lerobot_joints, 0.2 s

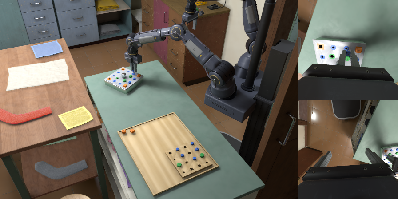R joints -33 32 5 75 -19 86 41, 446 -2 309, 0 0 -100, 0 100 0, 110. L joints -7 64 -47 49 23 72 74, 637 328 82, -1 0 -100, -100 -10 1, 15. Torso joints 562. Base. Camera -536 1451 1157, 52 -57 -64, -74 -67 -1
{"right_j1.pos": -33.2, "right_j2.pos": 31.9, "right_j3.pos": 5.3, "right_j4.pos": 75.4, "right_j5.pos": -18.6, "right_j6.pos": 85.8, "right_j7.pos": 41.5, "right_grip.pos": 100, "left_j1.pos": -7.3, "left_j2.pos": 64.0, "left_j3.pos": -47.0, "left_j4.pos": 49.0, "left_j5.pos": 22.9, "left_j6.pos": 71.7, "left_j7.pos": 73.5, "left_grip.pos": 13, "t1.pos": 561.9, "forward.pos": 0.0, "left.pos": 0.0, "turn_left.pos": 0.0}

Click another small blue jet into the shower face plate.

{"right_j1.pos": -33.2, "right_j2.pos": 31.8, "right_j3.pos": 5.3, "right_j4.pos": 75.5, "right_j5.pos": -18.6, "right_j6.pos": 85.8, "right_j7.pos": 41.5, "right_grip.pos": 100, "left_j1.pos": -6.3, "left_j2.pos": 65.6, "left_j3.pos": -46.3, "left_j4.pos": 46.8, "left_j5.pos": 23.4, "left_j6.pos": 71.6, "left_j7.pos": 74.1, "left_grip.pos": 0, "t1.pos": 562.0, "forward.pos": 0.0, "left.pos": 0.0, "turn_left.pos": 0.0}
